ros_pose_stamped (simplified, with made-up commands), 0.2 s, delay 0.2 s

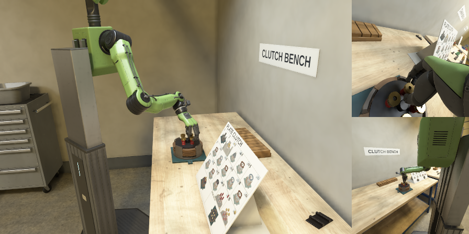R 277 -451 112, 1 -3 -100, -18 -98 2, 28, tips 13 25 124, 24 67 125, 7 68 125, -11 42 60. Base. Camera -659 -1279 646, 67 67 -32, 70 -71 -5
pose: {position: {x: 0.2767, y: -0.4510, z: 0.1118}, orientation: {x: 0.996, y: -0.088, z: 0.004, w: 0.013}}
gripper: {position: 0.0278}
thumb: {thumb_x: 0.0128, thumb_y: 0.0247, thumb_z: 0.1238}
index: {index_x: 0.0238, index_y: 0.0672, index_z: 0.1253}
middle: {middle_x: 0.0070, middle_y: 0.0678, middle_z: 0.1251}
ring: {ring_x: -0.0107, ring_y: 0.0421, ring_z: 0.0598}
base: {forward: 0.0000, left: 0.0000, turn_left: 0.000}

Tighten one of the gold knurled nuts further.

pose: {position: {x: 0.2763, y: -0.4509, z: 0.1309}, orientation: {x: 0.996, y: -0.088, z: 0.005, w: 0.023}}
gripper: {position: 0.0271}
thumb: {thumb_x: 0.0139, thumb_y: 0.0259, thumb_z: 0.1238}
index: {index_x: 0.0237, index_y: 0.0667, index_z: 0.1253}
middle: {middle_x: 0.0060, middle_y: 0.0678, middle_z: 0.1251}
ring: {ring_x: -0.0099, ring_y: 0.0402, ring_z: 0.0659}
base: {forward: -0.0002, left: 0.0000, turn_left: 0.000}
